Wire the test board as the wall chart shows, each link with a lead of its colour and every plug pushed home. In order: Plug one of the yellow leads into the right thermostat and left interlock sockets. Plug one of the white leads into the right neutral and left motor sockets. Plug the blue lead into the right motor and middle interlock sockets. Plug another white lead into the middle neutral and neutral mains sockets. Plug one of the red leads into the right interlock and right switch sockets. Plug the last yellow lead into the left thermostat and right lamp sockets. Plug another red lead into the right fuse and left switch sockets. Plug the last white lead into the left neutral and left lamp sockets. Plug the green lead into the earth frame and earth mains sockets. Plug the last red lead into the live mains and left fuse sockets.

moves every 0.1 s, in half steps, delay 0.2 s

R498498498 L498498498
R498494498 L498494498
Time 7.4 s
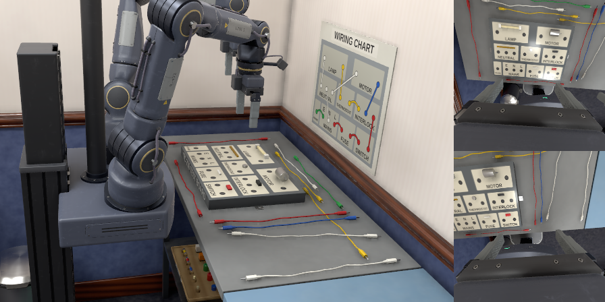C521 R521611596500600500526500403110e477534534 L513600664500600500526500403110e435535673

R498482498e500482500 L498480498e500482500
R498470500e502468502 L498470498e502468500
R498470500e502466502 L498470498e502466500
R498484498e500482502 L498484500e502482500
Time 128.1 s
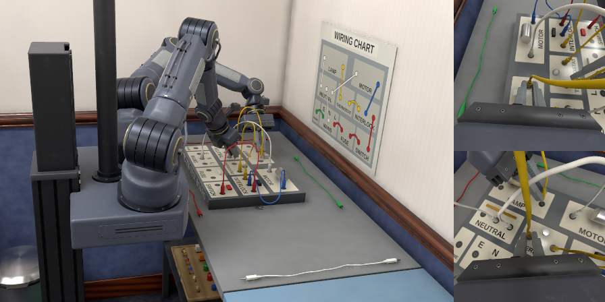C521 R518668673540582541571500430011e486558601 L542668683516579440403500474011e460592715

R497512497e510510506 L500512498
R498510498e511508504 L500510498
R500508498500502502500e503508505 L499510496
R498508498 L500508498
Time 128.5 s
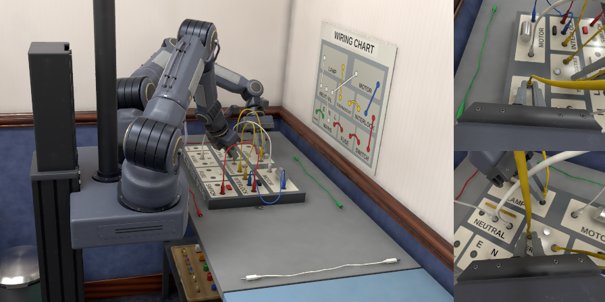C521 R518670673540582541571500430011e487559603 L542670683516579441403501474011e460593715

R498506498500500500500
hold
hold
R497510497 L500510498
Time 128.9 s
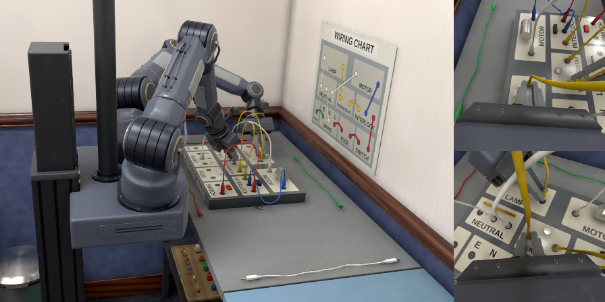C521 R518671673541582541571500429011e486560603 L542671682516579440403500474011e461594715

R497518497 L500518498
R498524498 L500524498
R498526498 L500526498
R498530498 L500530498
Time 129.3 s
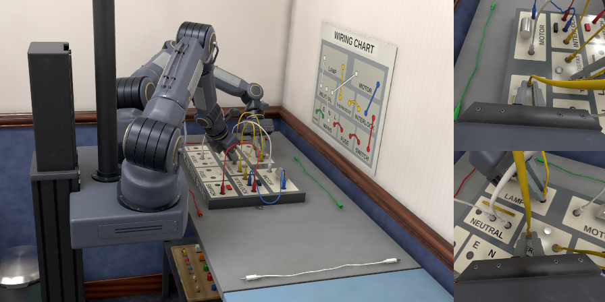C521 R518673673541581541571500429011e484561605 L542673682517578440403501474011e461595715

R498526498 L500526498
hold
hold
R498512498498500502500 L500512498502498502500
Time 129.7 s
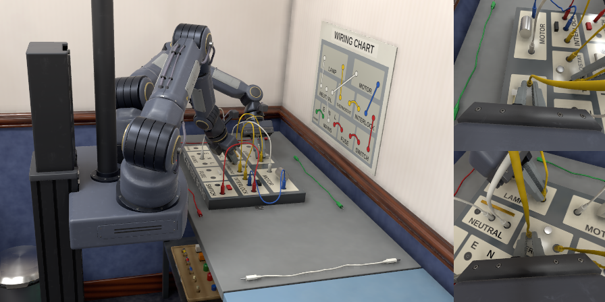C521 R518674673542581542570500429011e483562606 L542674682517578439403501474011e461597715

R498502498500500502510 L500500498502500500510
R498498498500500500508 L498498498502500498508
hold
hold
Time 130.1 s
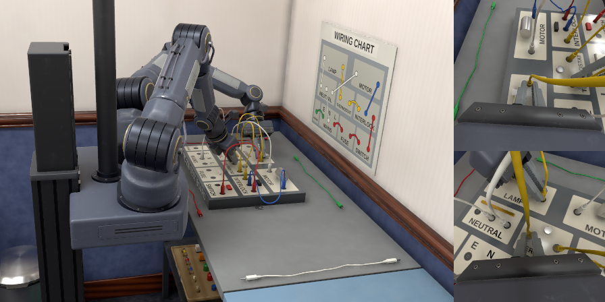C521 R518674673542581542570500429011e482562605 L542674683517578439403501474017e460596715

R497496495500500502503 L502494500502500500504
R489482488 L498480509
R481464480 L493462524
R471444470 L489444541e478478501
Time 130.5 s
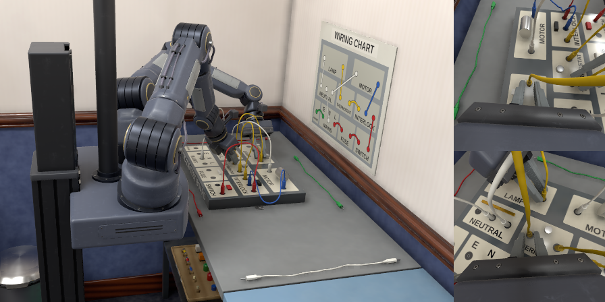C521 R517672672541581542570501429019e482560604 L542673683517578440403501474018e460595715

R463432463 L484432549e476478501
R458418460 L485426551502498500500
R458412460498498500500 L488426546504498501500
R464406465495492503500 L496422538509494504500
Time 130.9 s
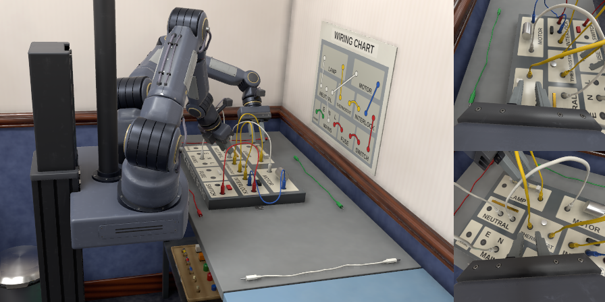C521 R510658665541581542570501429024e479547594 L539659694518578440404502474024e455589715

R472404473493488506500 L506420525515490505500
R484406485492482508500 L512422510522486507500
R498418492488476509500 L515430493527484510500
R514434497488474509500 L514440479529484512500
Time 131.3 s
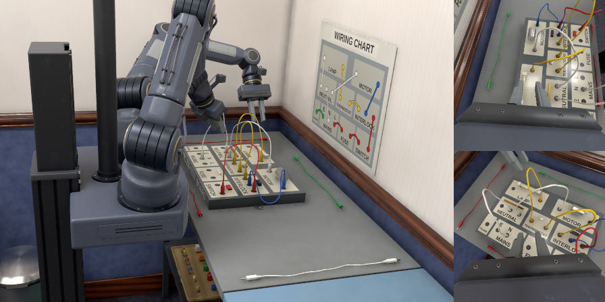C521 R504637660535584542577500436024e487537576 L540642700519585451406502467024e454576711

R524446497488474509500 L512448469532482514500
R533458491486472509500 L504458460530482514500
R541468481485470507500 L494462454528482514500
R552476468485470507500 L486464448528482514500
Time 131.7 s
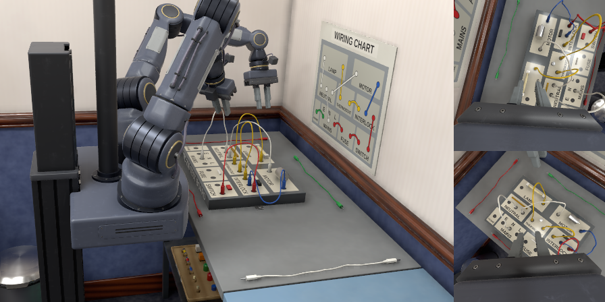C521 R509625659521590538588500452024e501538566 L542631694515595474411501455024e457560701

R560482458485470505500 L477470444528482516500
R569490450483468506500 L469476441527482519500
R575498442482468504500 L463482443525482519500e513472466
R580506437482468502500 L461490445524484517500e516482472
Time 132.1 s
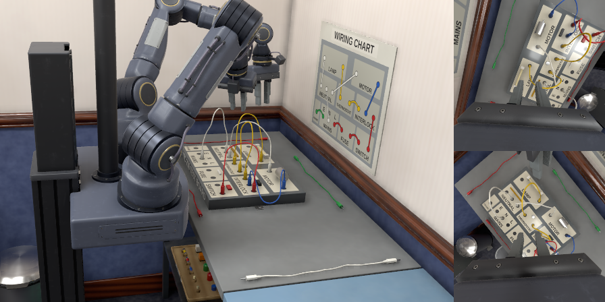C521 R522621650508595530597501474024e513542558 L538624682504600496418501443024e459548690

R578510436484468501500 L462496449522484518500
R564510445486474501500 L469500462518486515500
R547508461490482500500 L478502474511490512500
R524506480494490499500 L487502487
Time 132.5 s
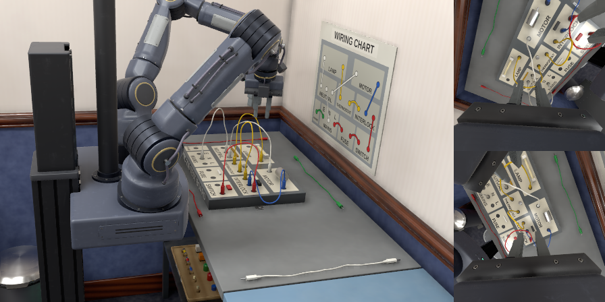C521 R538622638500598519600501496024e521547552 L531623672492599512425502434024e462545684

hold
L498498498500500500500
hold
hold
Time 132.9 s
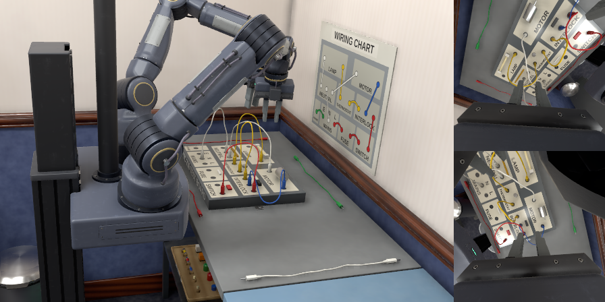C521 R542623635499599517600501501024e523549551 L529623671488598514426501433024e463545684

hold
B501503504
B504510515
L498500500 B507521530
B510531544
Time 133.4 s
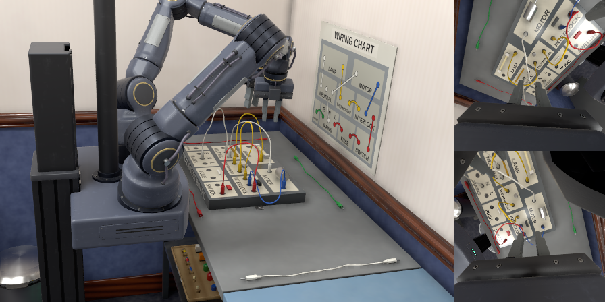C521 R541623638499599517600501502024e523549555 L527623673488598514427501431024e461545686

B512539557
B513545566
B514548570
B514547568
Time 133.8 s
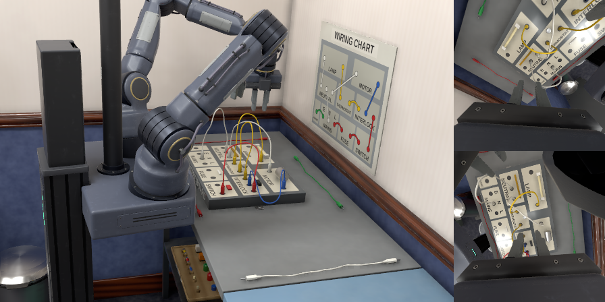C521 R531623672496599516598501519024e527549586 L512624704486598512440501420024e444545705

B513544563
B511538556
B509529544
B506520530
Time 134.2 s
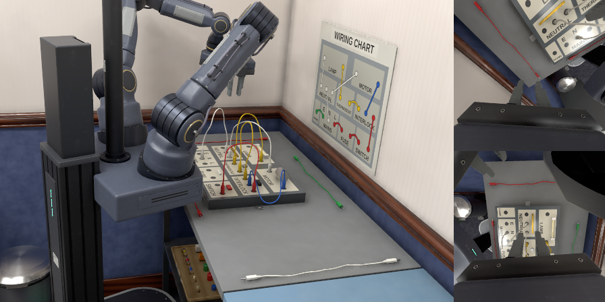C521 R511623709493599515593501537024e524549623 L486624737484598509456501410024e420545724

B503510514
hold
hold
hold
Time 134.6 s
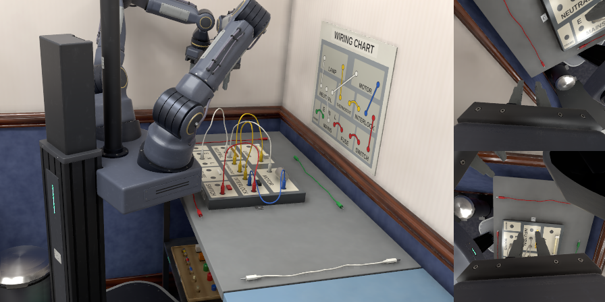C521 R504623718493599515591500542024e522548633 L477623745484598508461501408024e412545729

hold
hold
hold
hold
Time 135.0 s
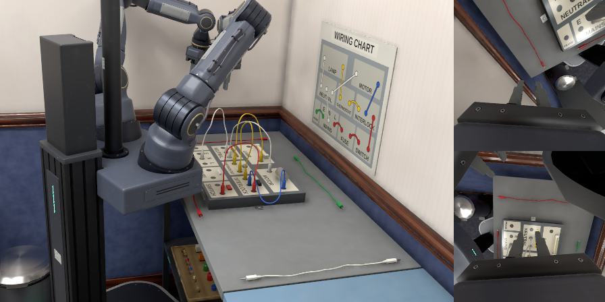C521 R504623718493599515591500542024e522549634 L478624745484598508461501408024e412545729

R519504492498494498500 L499502486501498504500
R543512489495488497500 L498508474504494507500
R566520483493480495500 L502514465505492511500
R580526480490474494500 L503520458505490515500
R590530480488472492500 L504532460506488517500
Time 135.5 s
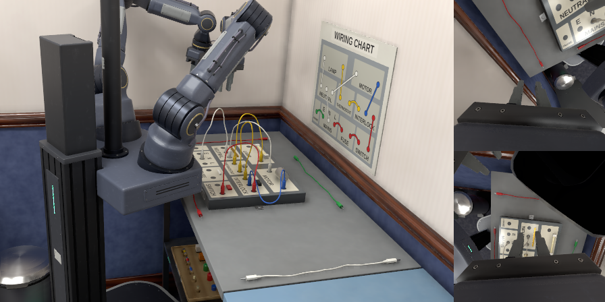C521 R510625717493599512588500548024e525551634 L477625741480597509464501407024e416545729

R592532480487470488500 L502540465507486521500
R591532484487468487500 L502550473507484523500
R585534487486468485500 L500554484505486523500
R576534491486468485500 L501554496505486521500
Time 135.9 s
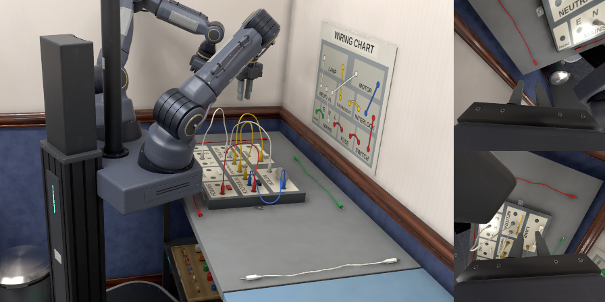C521 R530632713498600502575500566024e530558636 L478633734465593511473501404024e428550732

R568532493486470483500 L501552506505486521500
R565534496487470480500 L501550516503486522500
R560536501489470480500 L501546524503486522500e551558519
R554536504489472480500 L497542525502486520500
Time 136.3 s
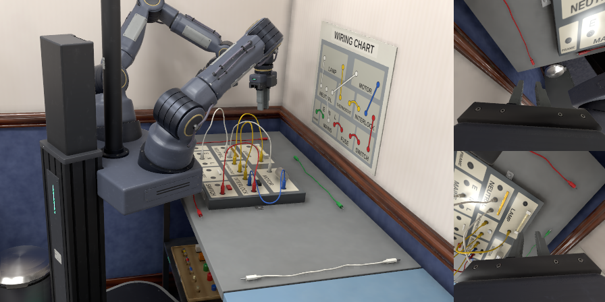C521 R547640711511599492557500582024e532564641 L479645734448585509484500401024e442560735

R553536507491472477500 L492540520502486520500
R551536507493472477500 L486540509502488520500
R549538508493472477500 L479540496502490518500
R546540512493472477500 L474546485501492514500
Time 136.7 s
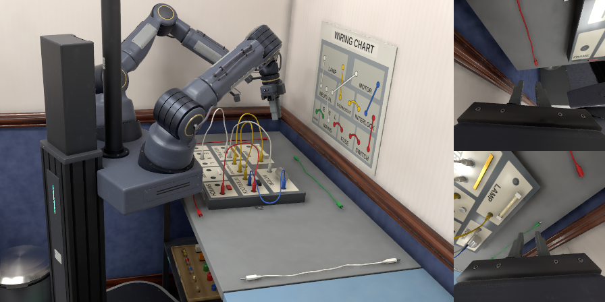C521 R559649713529595488537500593024e531569646 L478655739434575504494500400024e451571738

R544538515495474477500e502530520 L472552477499494513500
R542534513497476478500e503526514 L476554477500496510500
R535530511498478480500e503522512 L484554481501496506500
R522518505499486486500 L492546490500498502500
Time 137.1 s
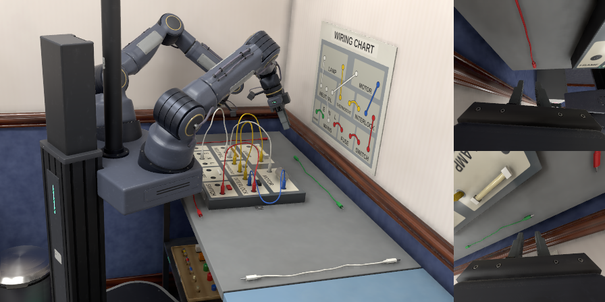C521 R570657716547588492517500598024e532575650 L473666736426567500500500400024e455579739

R513510501500492492500 L497536495
R506504499 L500520498
hold
hold
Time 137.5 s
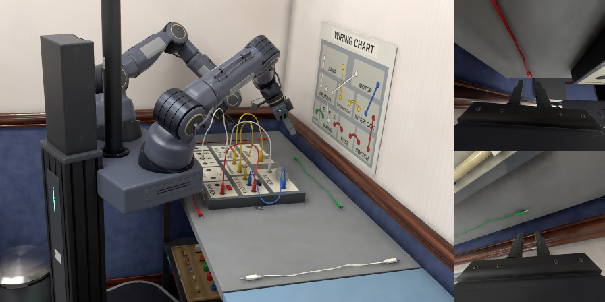C521 R574661717555583496508500600024e532576651 L471675734425566499501500400024e457584740

L500498498
hold
hold
R498498498
hold
R498498498
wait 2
L477504499e488502509
L454510498e477500515
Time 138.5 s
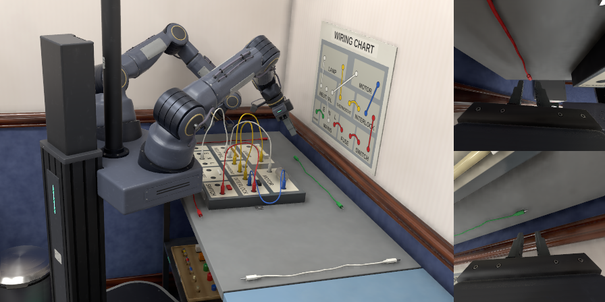C521 R574661717555584496508500600024e532576651 L471675734425566499501500400024e457584740

L446514498e473498516
L452514498
L465518500500500502500
L482522500
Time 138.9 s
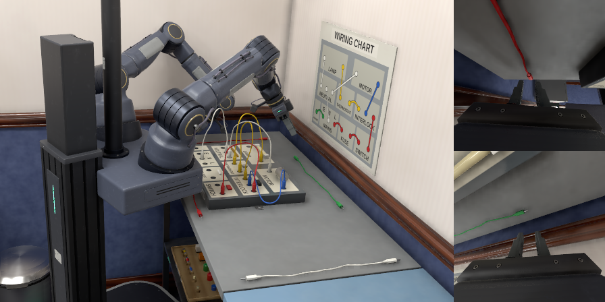C521 R574661717555583496508500600024e532576651 L463678734425566499501500400024e452583743

L493522497
L499516496
L500510498
L500506498
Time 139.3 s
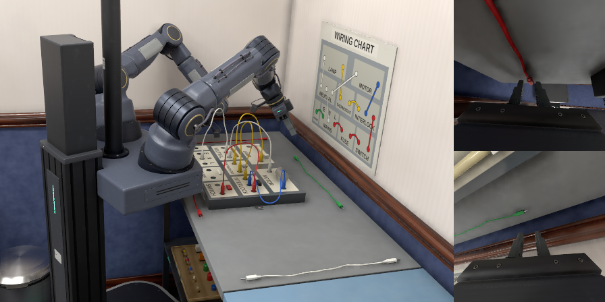C521 R574661717555584496508500600024e532576651 L459683734424565499501500400024e452586744

hold
L500506498500500498476
hold
hold
hold
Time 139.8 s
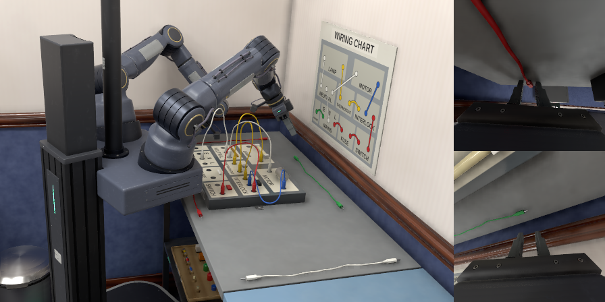C521 R574661717555584496508500600024e532576651 L459683734424565499501500400024e453587744

hold
hold
L498502500
R498498502 L498486498
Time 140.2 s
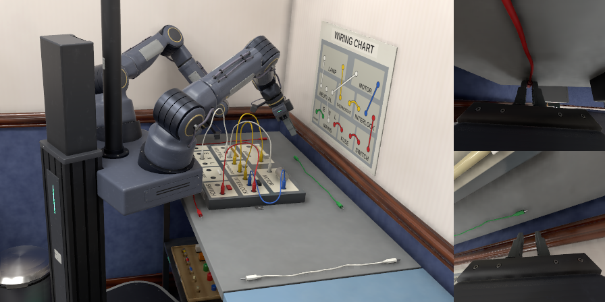C521 R574662717555584496508500600024e532577651 L459683734424565499501500400011e453587744

R497500507500496498500 L501464494
R494502511499492496500 L510440479500496492500
R492504518501488496500 L519430465500492484500e472442492
R489504523501486496500 L528434449501488477500e467442491
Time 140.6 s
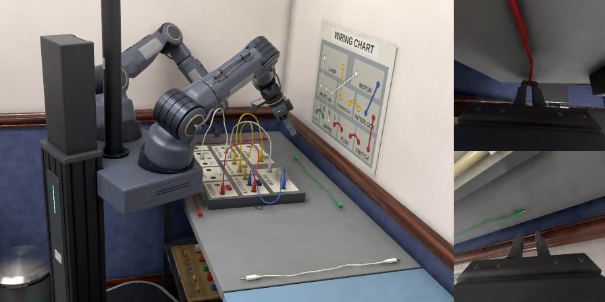C521 R574662719556583497506500600024e531577652 L460678733425566499502500400011e450580743

R487506523501486494500 L536442439502486471500
R486504521501488494500 L534458439504486471500
R486504519501488494500 L531468444503484469500
R484504520501488494500 L526476451503484469500
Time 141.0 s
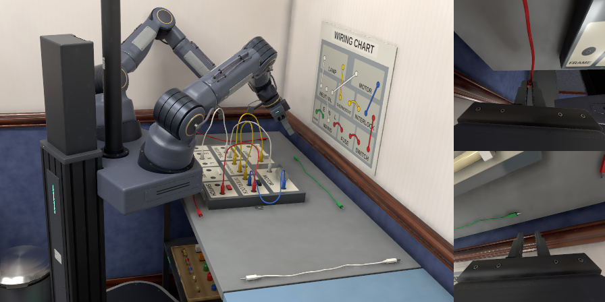C521 R572663724559581503496500600024e529578654 L466665722439579494510500401011e443567740

R482504520501490494500 L518482461505484468500
R480504521501490494500 L514488470507484468500
R476504522503490493500 L511492477508484470500
R472504523502488491500 L507498484508484470500
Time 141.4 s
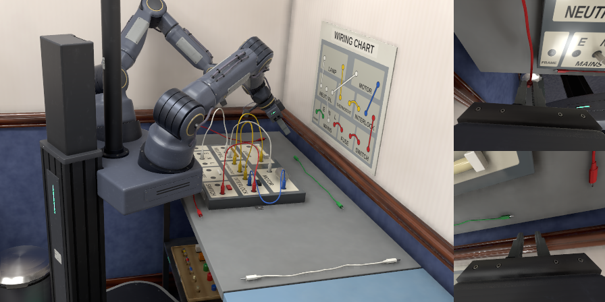C521 R568664729562578508488500599024e526579657 L472660712461592492522500403011e435557736

R474504522502488491500 L503504493510484469500e459476491
R471506525502488491500 L502508502510484471500
R467506528502486491500 L504512507512484471500
R462506533502484489500 L505518515514484470500
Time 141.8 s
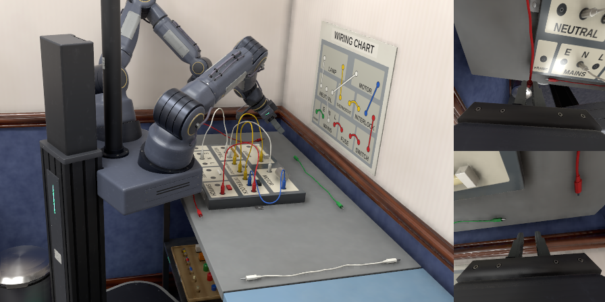C521 R563666734566574514479500598024e522579661 L473661710484599495534500406011e426551733

R459506536504482489500 L507524521514484470500
R448510544505478487500e471516525 L510530526512484473500
R444512551507476484500 L514532528511486477500
R441518550509476484500 L514530515511492483500
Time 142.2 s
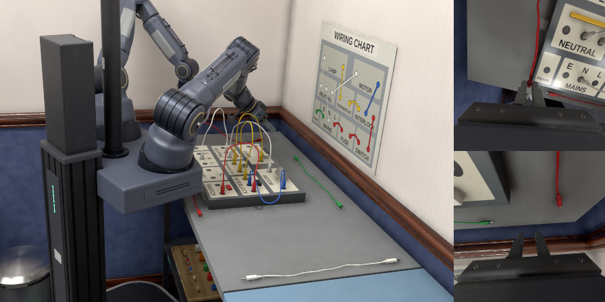C521 R554668742569568525467500594024e516581666 L475666714506600504546500411011e424548731

R449520540509478486500 L510524498506496490500
R466524524504486491500 L506516489503498495500
R486526509501494496500 L506510489
R498516500 L502504491502500498500
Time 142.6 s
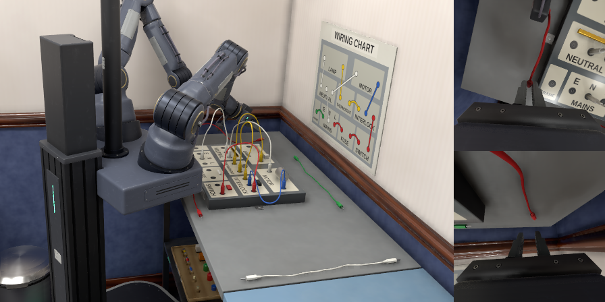C521 R542672753571558540451500587024e508586672 L477672717517598510551500414011e429549731

R500504498
hold
hold
hold
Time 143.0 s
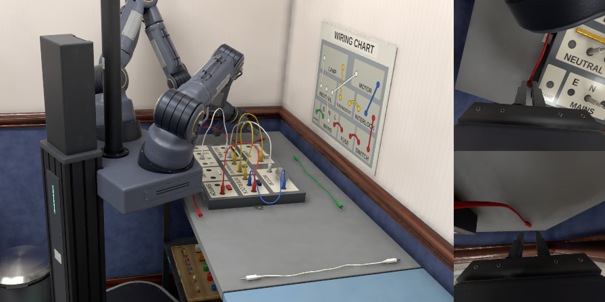C521 R541675754571557541450500587024e507588672 L478673716518598510551500414011e430550731

hold
R501498496
L500500498
hold
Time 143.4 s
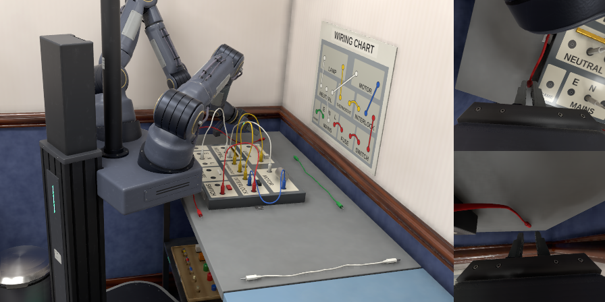C521 R541675753571558541450500587024e507588672 L478673716518598510551500414011e430550731

hold
hold
R503488503500494502500
R506476507499488504500
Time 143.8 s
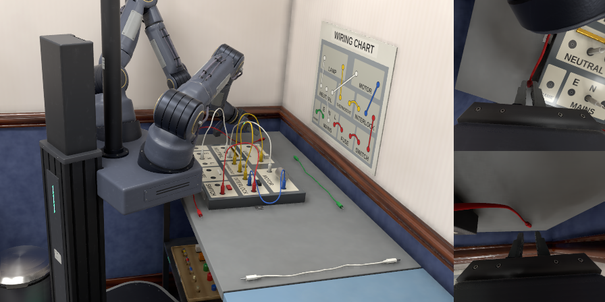C521 R542675753571558541450500587024e507588672 L478673716518598510551500414011e430550731

R506472509499480504500
R504476507498474502500
R501480506498470502500e532478477
R501484504498468502500
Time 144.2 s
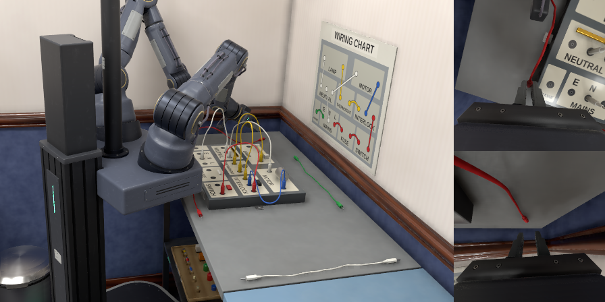C521 R543671756563560549438500579024e511582669 L478673716518598510551500414011e430550731

R503494497500466500500
R502502489502468500500
R500516471502474500500
R499528457503478497500
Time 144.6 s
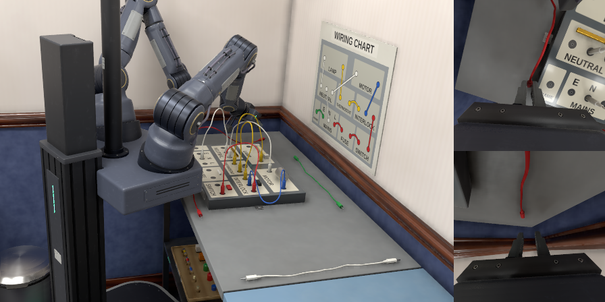C521 R543669755549560563421500561024e518578663 L478673716518598510551500414011e430550731

R497526460505486497500
R495520468505492497500
R497510484
R499502494502498500500
